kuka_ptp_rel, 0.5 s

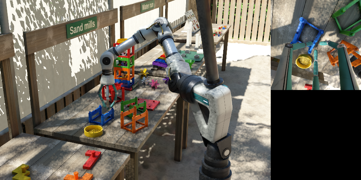R joints 34 132 -58 102 -52 58 27, 325 -619 100, 0 0 -100, -58 81 0, 31, tips 0 -22 199, 19 11 199, -19 11 199. Torso joints 173. Base. Camera 1066 1162 903, -43 -83 -34, -89 46 0

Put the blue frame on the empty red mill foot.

PTP_REL {A1 -1.65, A2 -3.32, A3 -1.94, A4 0.25, A5 -2.26, A6 -4.55, A7 1.36}
GRIP(6.5)
SET_thumb({thumb_x 0.0, thumb_y 12.6, thumb_z -3.9})
SET_index({index_x -14.3, index_y -8.3, index_z -5.1})
SET_middle({middle_x 14.3, middle_y -8.3, middle_z -5.1})
